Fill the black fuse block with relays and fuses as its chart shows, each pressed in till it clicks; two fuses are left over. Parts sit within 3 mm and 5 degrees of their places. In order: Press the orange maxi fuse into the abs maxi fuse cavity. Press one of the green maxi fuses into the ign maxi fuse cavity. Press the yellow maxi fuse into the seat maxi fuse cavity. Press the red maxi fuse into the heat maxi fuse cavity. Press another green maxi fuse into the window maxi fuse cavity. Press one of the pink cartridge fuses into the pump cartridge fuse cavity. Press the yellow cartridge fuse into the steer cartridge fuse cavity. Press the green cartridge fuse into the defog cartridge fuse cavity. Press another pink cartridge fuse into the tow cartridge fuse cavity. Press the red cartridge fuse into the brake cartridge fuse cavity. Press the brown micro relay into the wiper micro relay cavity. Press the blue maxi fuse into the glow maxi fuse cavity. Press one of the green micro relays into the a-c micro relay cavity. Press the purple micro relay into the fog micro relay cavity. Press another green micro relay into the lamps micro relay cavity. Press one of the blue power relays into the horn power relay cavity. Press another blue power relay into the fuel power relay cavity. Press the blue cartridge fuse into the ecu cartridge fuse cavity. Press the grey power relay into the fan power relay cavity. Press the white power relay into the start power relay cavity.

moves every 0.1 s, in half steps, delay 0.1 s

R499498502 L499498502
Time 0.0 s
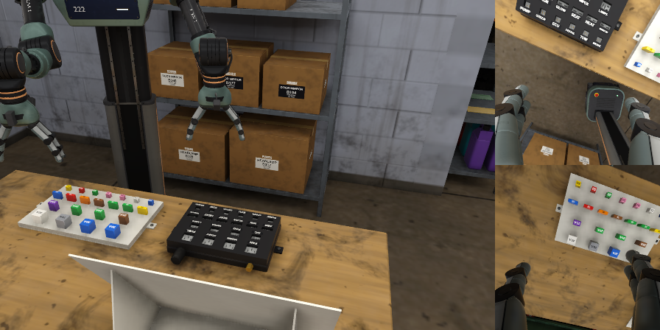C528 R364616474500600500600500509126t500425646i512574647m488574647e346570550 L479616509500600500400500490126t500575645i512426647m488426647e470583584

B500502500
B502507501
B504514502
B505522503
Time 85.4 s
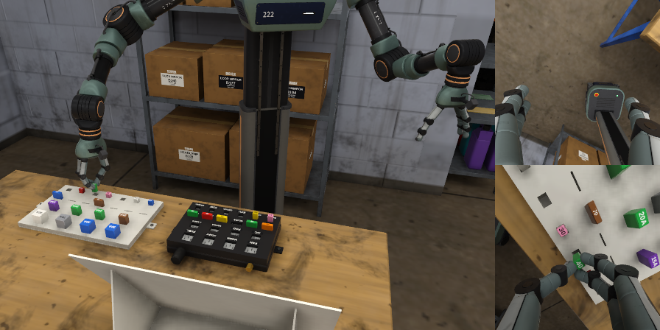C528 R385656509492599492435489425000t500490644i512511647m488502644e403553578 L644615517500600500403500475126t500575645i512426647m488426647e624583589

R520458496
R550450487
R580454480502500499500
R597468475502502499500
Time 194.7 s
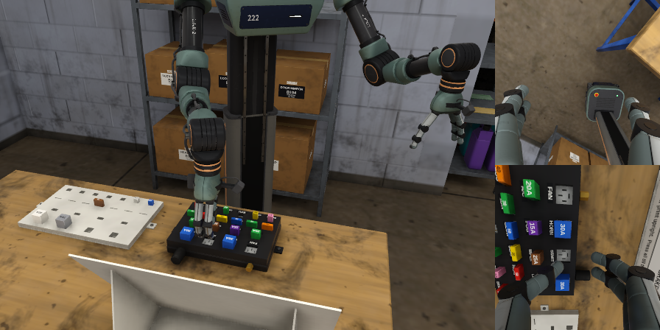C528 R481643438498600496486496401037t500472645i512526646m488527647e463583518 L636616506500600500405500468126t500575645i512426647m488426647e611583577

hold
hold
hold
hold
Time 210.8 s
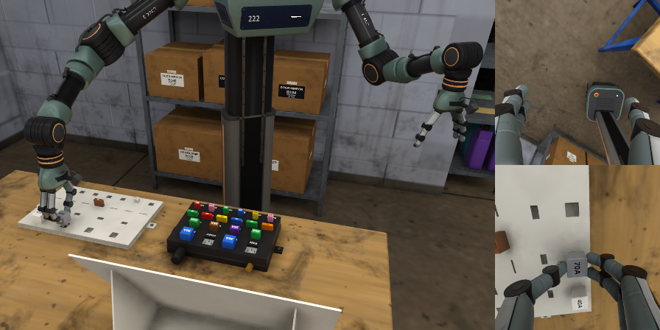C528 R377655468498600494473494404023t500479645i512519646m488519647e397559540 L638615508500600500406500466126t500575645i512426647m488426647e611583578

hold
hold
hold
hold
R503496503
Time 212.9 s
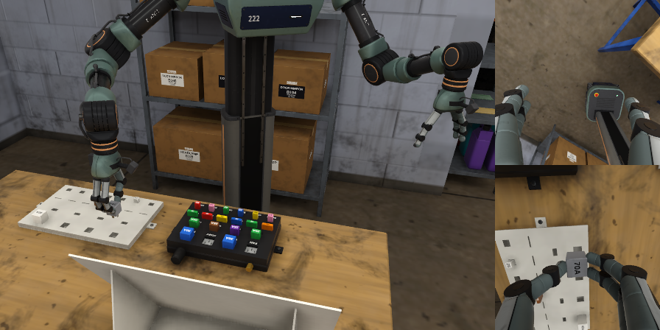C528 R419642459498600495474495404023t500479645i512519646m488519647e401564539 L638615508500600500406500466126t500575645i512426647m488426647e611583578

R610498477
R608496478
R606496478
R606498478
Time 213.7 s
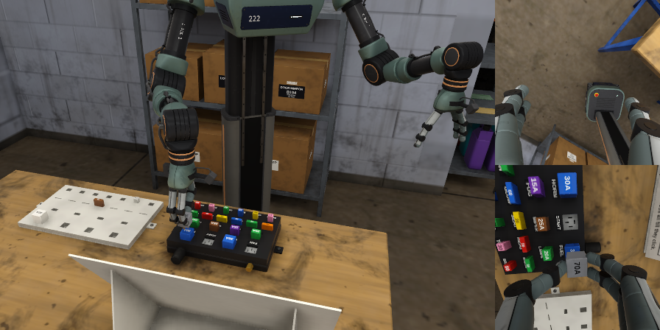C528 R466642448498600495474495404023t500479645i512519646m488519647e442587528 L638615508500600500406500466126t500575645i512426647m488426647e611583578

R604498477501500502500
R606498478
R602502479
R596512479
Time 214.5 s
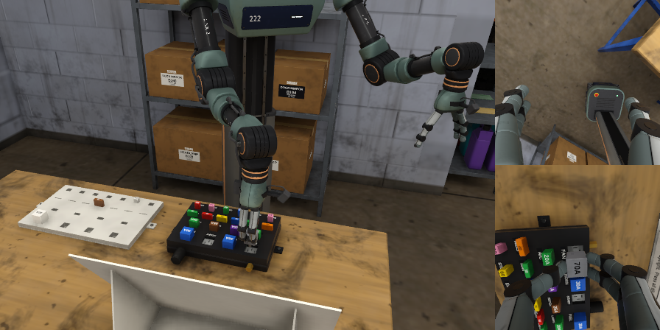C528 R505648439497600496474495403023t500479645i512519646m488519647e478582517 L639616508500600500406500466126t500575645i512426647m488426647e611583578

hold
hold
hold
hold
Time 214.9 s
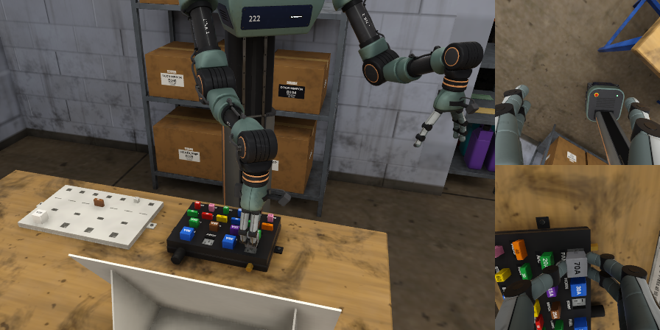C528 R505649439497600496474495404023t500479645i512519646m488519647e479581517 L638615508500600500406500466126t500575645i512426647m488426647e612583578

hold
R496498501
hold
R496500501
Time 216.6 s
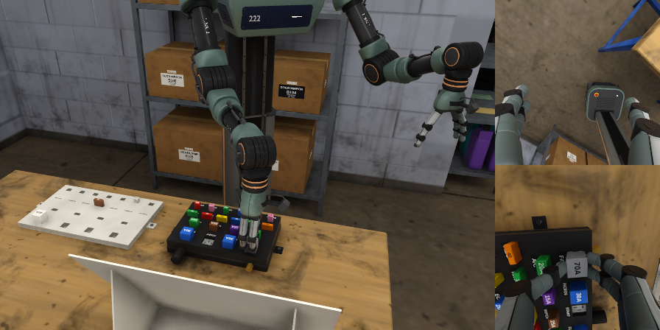C528 R504653439497600495474495404023t500479645i512519646m488519646e479581516 L638615508500600500406500466126t500575645i512426647m488426647e612583578

R497512503t500515495i500488496m500488496
R497520505t500522491i500483493m500482494
R495524506i500482493
R494526508t500522491m500482493
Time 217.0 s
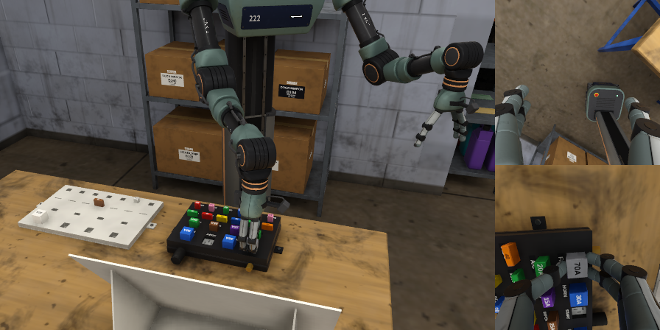C528 R504654439497600495474494404022t500480645i512519646m488518646e479580516 L638615508500600500406500466126t500575645i512426647m488426647e611583578

hold
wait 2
R497506503t500512496i500491497m500491497
R499498502t500501500i500499500m500499500
R498494501t500499500i500501500m500501500
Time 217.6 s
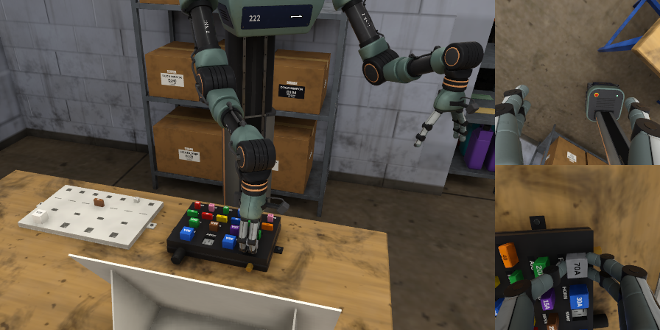C528 R504655439497600495474494404022t500479645i512519646m488519646e479580515 L638615508500600500406500466126t500575645i512426647m488426647e611583578

R497490503t500498500i500502500m500502500
R485476507t500497500i500504500m500504500
R469464509t500494500i500507500m500508500
R438464517t500493500i500507500
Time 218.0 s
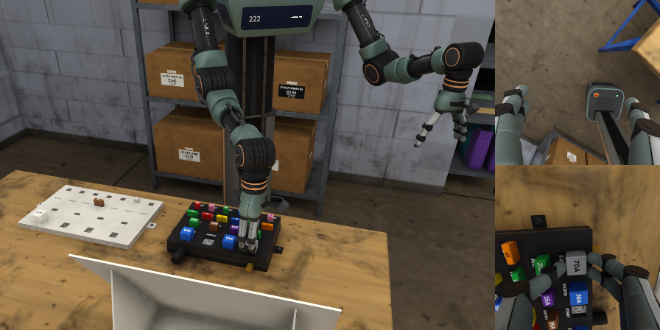C528 R503653439497600495474495404028t500476645i512521646m488521646e478582517 L638615508500600500406500466126t500575645i512426647m488426647e612583578

R409472523t500496500
R391486527t500499500
R389496527m500501500
R387498528
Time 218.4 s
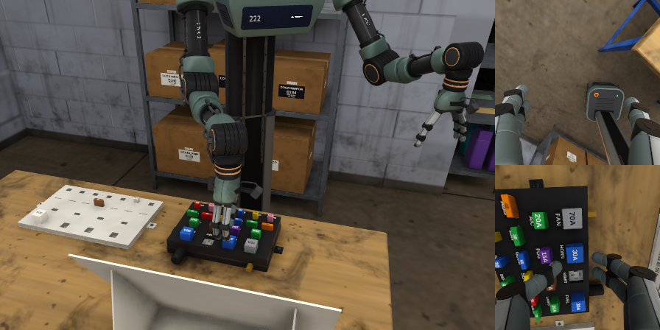C528 R486647444497600495474495404041t500470645i512528646m488528647e464587523 L638615508500600500406500466126t500575645i512426647m488426647e612583578

R389498527
R391498527
R391498527499500498500
R391500527
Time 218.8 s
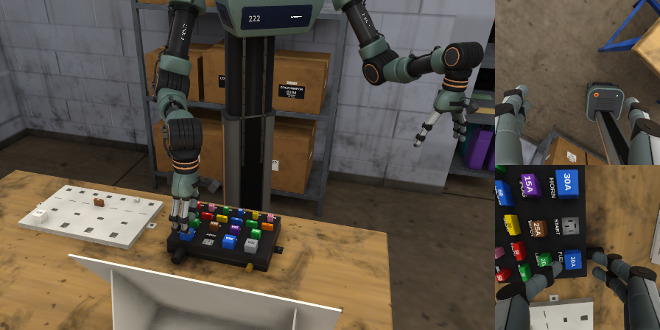C528 R462647449497600495474495404041t500470645i512528646m488528647e443588529 L638615508500600500406500466126t500575645i512426647m488426647e612583578

R390500529
R392498529
R389498527
R389498527
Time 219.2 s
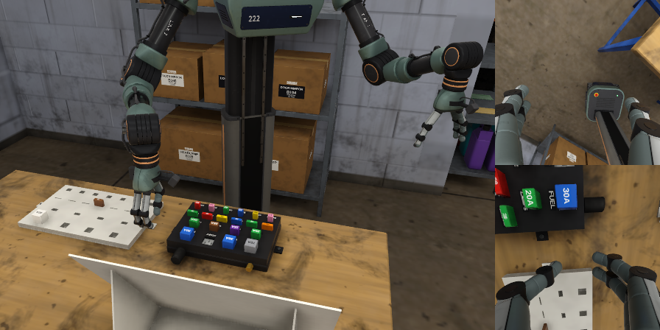C528 R438647455498600495474495404041t500470645i512528646m488528647e421580535 L638615508500600500406500466126t500575645i512426647m488426647e612583578

R392498529
R392498529498500501500
R390498529
R390498529
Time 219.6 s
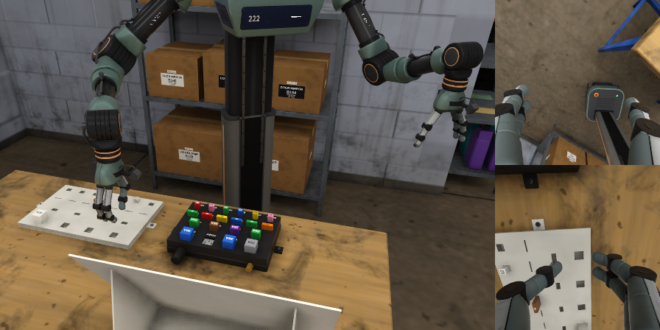C528 R414647460498600494474494404041t500470645i512528646m488528647e403567539 L638615508500600500406500466126t500575645i512426647m488426647e612583578

R390498529
R391496527
R393496526
R392498529
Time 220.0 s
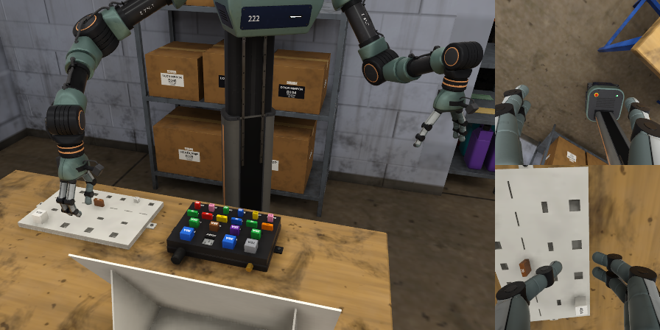C528 R390647466498600494474494404041t500470645i512528646m488528647e393553541 L638615508500600500406500466126t500575645i512426647m488426647e612583578

R394500530
R403510525
R415522522
R446530516
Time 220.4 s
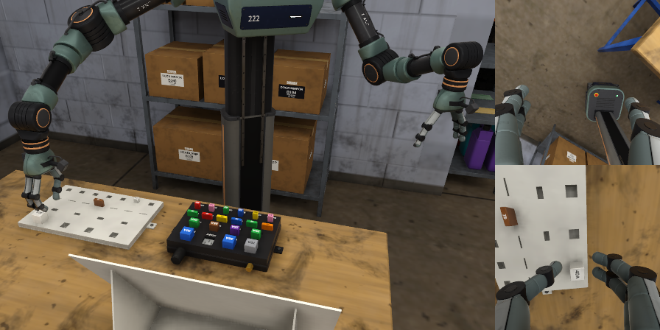C528 R367648471498600494474494404041t500470645i512528646m488528647e392550540 L638615508500600500406500466126t500575645i512426647m488426647e611583578

R474530510
R493518506
hold
hold
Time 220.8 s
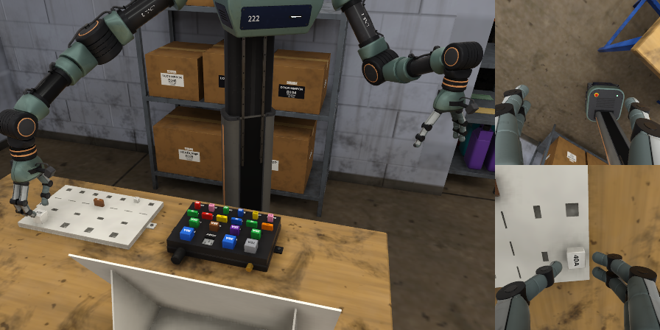C528 R359654473499600494474494404041t500470645i512528646m488528647e397557536 L638615508500600500406500466126t500575645i512426647m488426647e611583578

hold
hold
hold
R504498501
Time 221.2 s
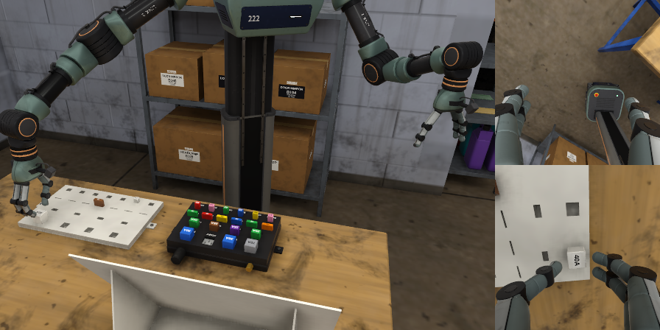C528 R359654473498600494474494404041t500470645i512528646m488528647e397557536 L638615508500600500406500466126t500575645i512426647m488426647e611583578

R507496502
hold
hold
hold
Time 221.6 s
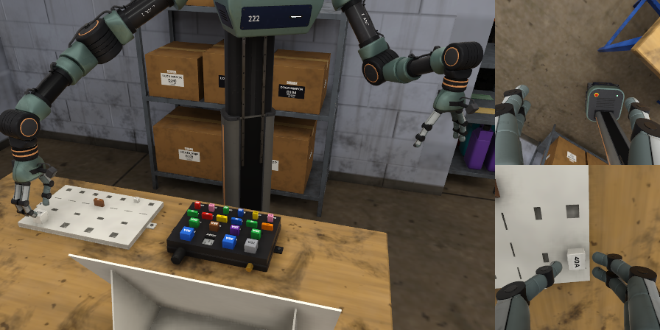C528 R359654473498600494474494404041t500470645i512528646m488528647e397557536 L638615508500600500406500466126t500575645i512426647m488426647e611583578

R499514502t500504500i500497500m500496500
R499528502t500505500i500496500m500495500
R503524503t500505500m500495500
R503510503t500505500i500496500m500495500
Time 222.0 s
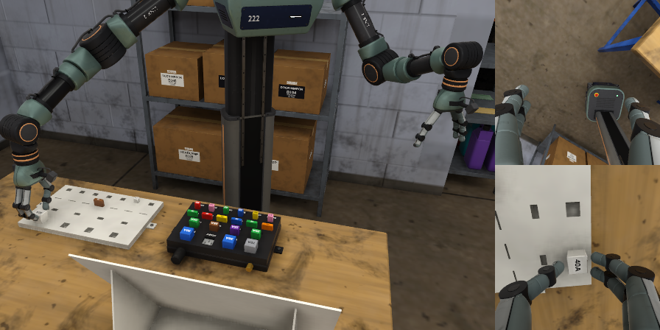C528 R359658473498600494474494404034t500474645i512525646m488525647e400560534 L638615508500600500406500466126t500575645i512426647m488426647e611583578

Rt500505500i500496500m500495500
Rt500505500i500496500m500495500
Rt500505500i500496500m500498500
Rt500501500i500501501m500499500
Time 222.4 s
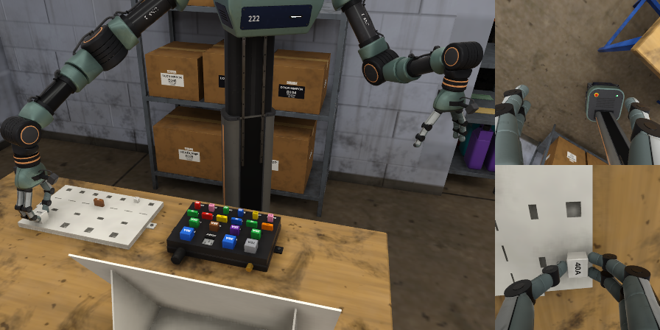C528 R359659473498600494474494404026t500478646i512522646m488521647e401561533 L638615508500600500406500466126t500575645i512426647m488426647e611583578

Rt500505498i500497499m500495498
Rt500510496i500493498m500491497
R501490502t500513495i500490497m500489497
R501482502
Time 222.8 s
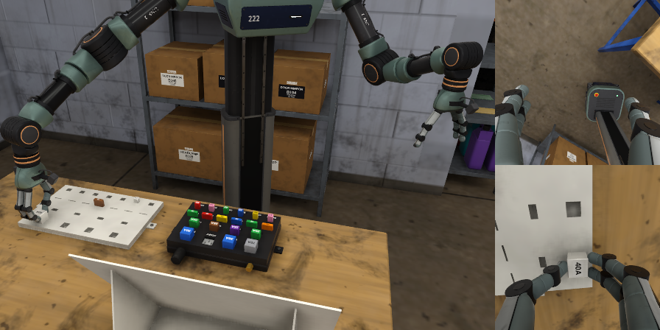C528 R359659473498600494474494404024t500480645i512521646m488520647e401561533 L638615508500600500406500466126t500575645i512426647m488426647e611583578

R501472502t500513496m500489497
R501470504
R501478504
hold
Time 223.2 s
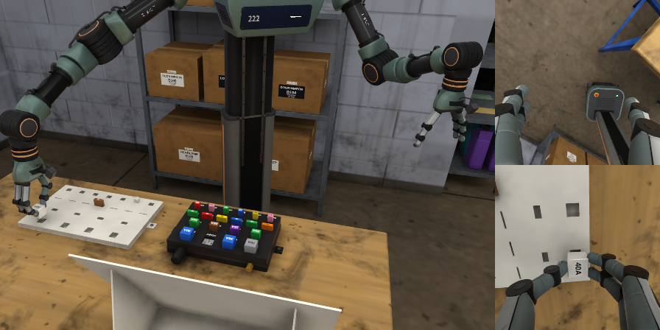C528 R359654473498600494474494404023t500480645i512521646m488520647e397557536 L638615508500600500406500466126t500575645i512426647m488426647e611583578

hold
hold
R508474500
R520452498
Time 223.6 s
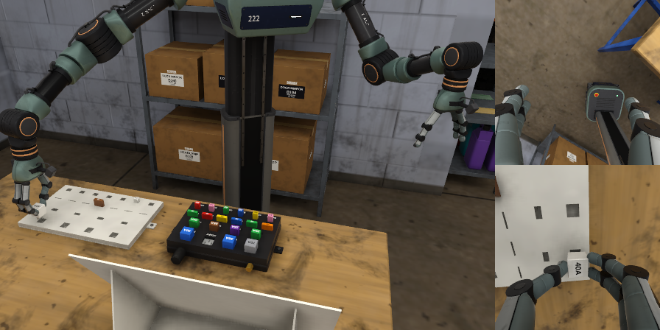C528 R359653473498600494474494404023t500480645i512521646m488520647e397557536 L638615508500600500406500466126t500575645i512426647m488426647e611583578

R550442491
R581448486
R602466484499500498500
R609484480
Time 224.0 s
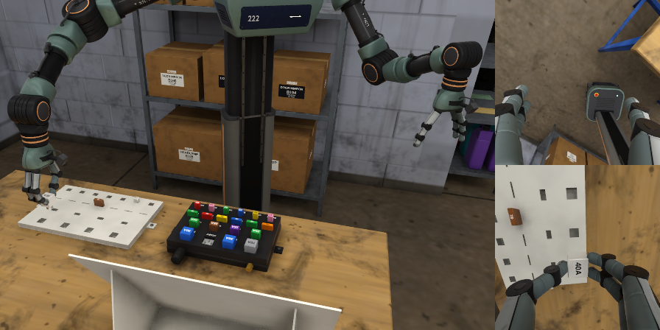C528 R372642470497600494474494404023t500480645i512521646m488520647e389543540 L638615508500600500406500466126t500575645i512426647m488426647e611583578

R610494477
R610496477
R610496477498498499500
R610496477
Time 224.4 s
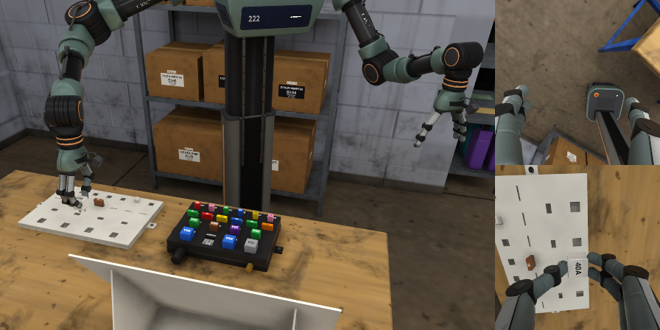C528 R396642465498600494474494404023t500480645i512521646m488520647e390546540 L638615508500600500406500466126t500575645i512426647m488426647e611583578

R613498479
R612498477
R610498477
R610498477500498500500
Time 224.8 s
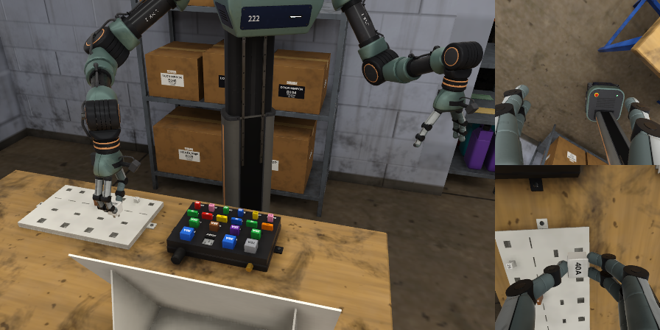C528 R420642459498600493475493403023t500480645i512521646m488520647e400563540 L638615508500600500406500466126t500575645i512426647m488426647e611583578

R608498478
R610498477
R608496478498498501500
R609496480
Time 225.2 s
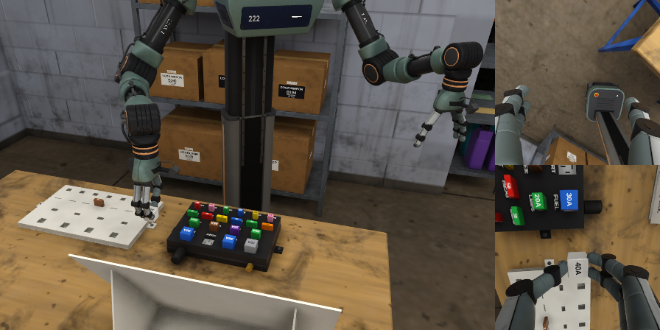C528 R444642454499600493476493403023t500480645i512521646m488520647e420580535 L638615508500600500406500466126t500575645i512426647m488426647e611583578

R611498479
R610502477
R600512478
R581524484
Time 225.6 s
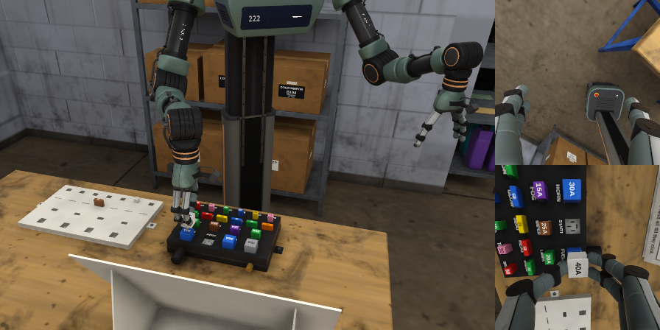C528 R468642449498600493477493403023t500480645i512521646m488520647e443588530 L638615508500600500406500466126t500575645i512426647m488426647e611583578

R550530491
R522530497
R505518503
R499504502
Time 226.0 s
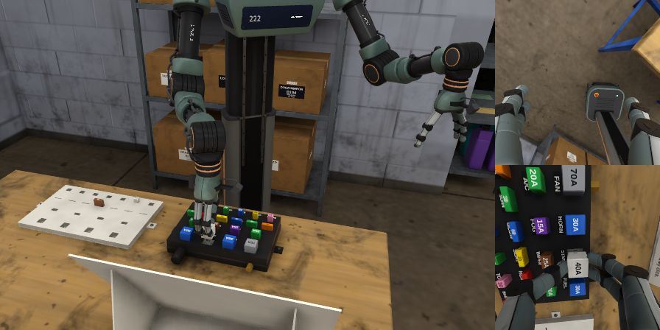C528 R478649447498600493477493403023t500480645i512521646m488520647e456589528 L638615508500600500406500466126t500575645i512426647m488426647e612583578

hold
hold
hold
hold
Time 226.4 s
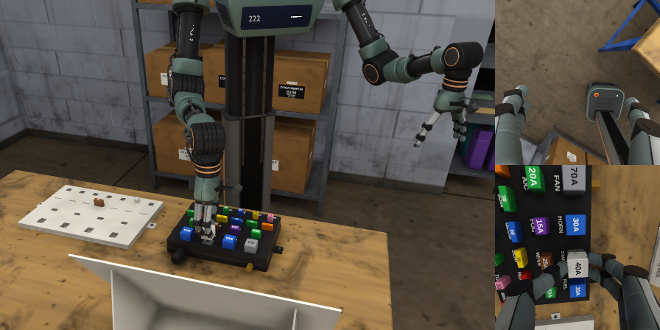C528 R478649447498600493477492403023t500480645i512521646m488520647e456589528 L638615508500600500406500466126t500575645i512426647m488426647e612583578

hold
R496498501
hold
hold
R499498502
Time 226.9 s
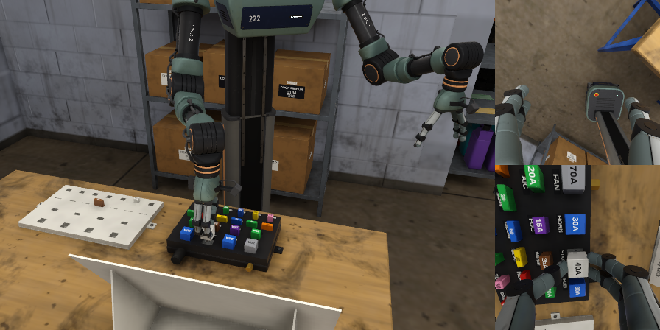C528 R478649447498600493477492403023t500480645i512521646m488520647e456589528 L638615508500600500406500466126t500575645i512426647m488426647e612583578

hold
R499502502
R499508504
R501512504
R501508502
R499506502
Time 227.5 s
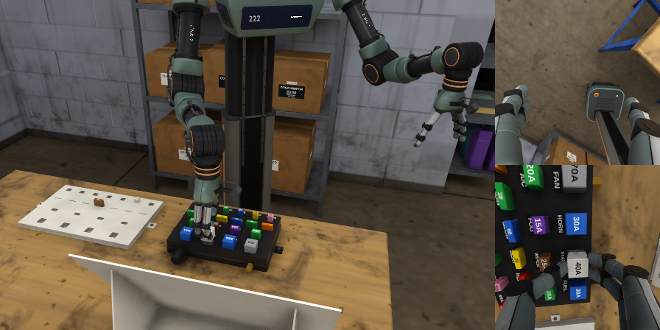C528 R478651447498600493477492403023t500480645i512521646m488520647e456590528 L638615508500600500406500466126t500575645i512426647m488426647e611583578

R499510502
R499510502
hold
hold
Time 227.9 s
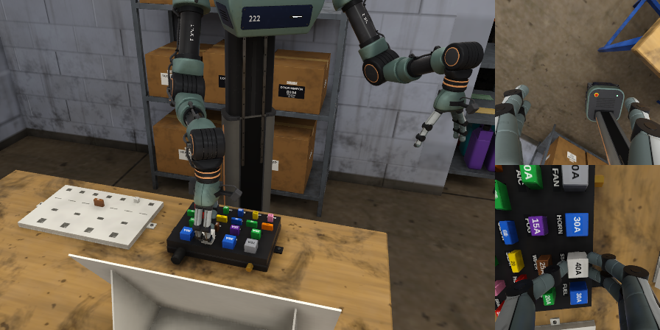C528 R478653447498600492477492403023t500480645i512521646m488520647e457590528 L638615508500600500406500466126t500575645i512426647m488426647e611583578

hold
R499512502t500515494i500488496m500487496
R497520503t500521490i500483493m500482493
R495522504t500522490i500482493m500481493
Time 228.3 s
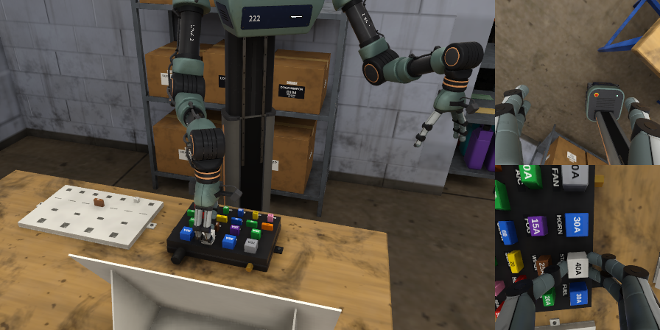C528 R478653447498600492477492403023t500480645i512521646m488520647e457590528 L638615508500600500406500466126t500575645i512426647m488426647e611583578

R495524506
hold
hold
hold
